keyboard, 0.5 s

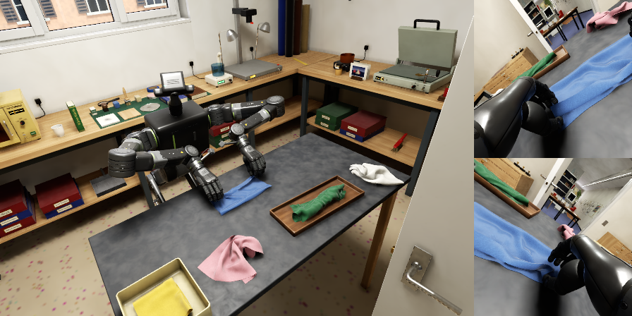R -144 792 938, 27 92 -28, 54 -39 -75, 26, tips 15 26 124, 21 67 125, 4 68 125, -13 68 122, -27 70 109. L 19 794 1082, 13 95 -27, -56 30 77, 26, tips 15 -26 125, 21 -67 125, 4 -67 125, -13 -68 122, -27 -70 109. Base. Camera 823, -4 54 84, 100 8 0

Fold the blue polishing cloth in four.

R> a11 r11 w9 i3 j2 L> a2 r10 w10 i5 j3
